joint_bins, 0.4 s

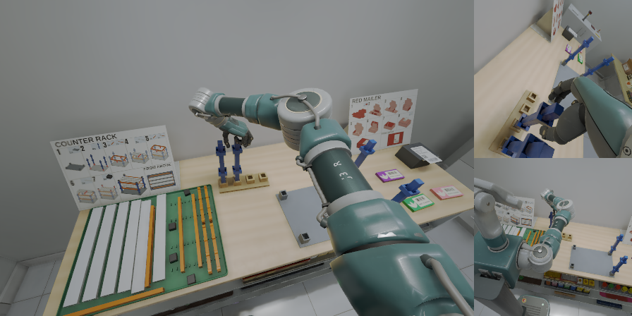R joints 93 14 -111 55 -103 101 -46, 660 -160 1118, 0 0 -100, -8 -100 0, 51, tips 15 14 124, 24 80 126, 7 80 126, -10 40 66, -21 38 59. Torso joints 883. Base. Head -15 46. Camera 134 -23 1606, 67 -18 -72, -25 -97 0

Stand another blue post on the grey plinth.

124 127 127 125 127 125 129 137 128 128 128 128 128 128 128 128 128 128 128 128 128 128 128 128 128 128 128 128 128
